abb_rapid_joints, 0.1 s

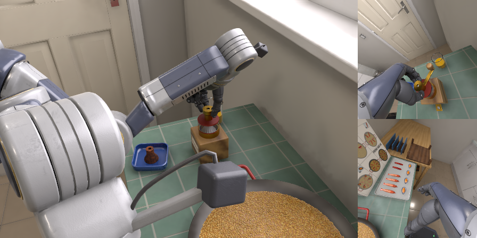R joints -55 83 66 108 -97 -87 44, 459 -257 279, 25 18 -95, -2 -98 -19, 96, tips 15 -12 123, 21 106 124, 4 106 125, -13 107 122, -28 104 102. L joints -10 58 29 58 -66 -116 90, 538 347 152, 0 1 -100, 53 -85 0, 25, tips 15 -27 124, 24 -67 125, 6 -67 126, -10 -41 66, -22 -39 60. Torso joints 572. Base. Camera 481 -352 633, -3 81 -58, 100 -3 -8
T_ROB_R: MoveAbsJ [-54.5,82.7,65.5,107.7,-97.3,-87.2,44.1], vmax, fine, tool0;
T_ROB_R: g_MoveTo 96.0;
T_ROB_R: Set_thumb [14.9,-12.0,123.1];
T_ROB_R: Set_index [21.1,105.6,124.2];
T_ROB_R: Set_middle [3.9,106.3,125.3];
T_ROB_R: Set_ring [-12.6,106.7,121.6];
T_ROB_R: Set_little [-28.1,104.4,102.2];
T_ROB_L: MoveAbsJ [-10.1,58.4,29.2,57.7,-66.4,-115.6,90.2], vmax, fine, tool0;
T_ROB_L: g_MoveTo 24.7;
T_ROB_L: Set_thumb [15.3,-27.2,124.2];
T_ROB_L: Set_index [24.0,-66.6,125.4];
T_ROB_L: Set_middle [6.3,-67.3,125.7];
T_ROB_L: Set_ring [-9.9,-40.5,65.6];
T_ROB_L: Set_little [-21.7,-38.8,59.6];
Set_torso [571.6];
Set_base [0.0,0.0,0.0];

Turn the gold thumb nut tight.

T_ROB_L: MoveAbsJ [-10.1,58.5,29.0,57.3,-66.4,-115.8,90.4], vmax, fine, tool0;
T_ROB_L: g_MoveTo 6.5;
T_ROB_L: Set_thumb [17.3,-51.2,116.2];
T_ROB_L: Set_index [22.0,-53.6,121.4];
T_ROB_L: Set_middle [5.3,-54.3,120.7];
T_ROB_L: Set_ring [-9.9,-40.5,63.6];
T_ROB_L: Set_little [-20.7,-39.7,57.6];
Set_base [-0.1,-0.1,0.0];
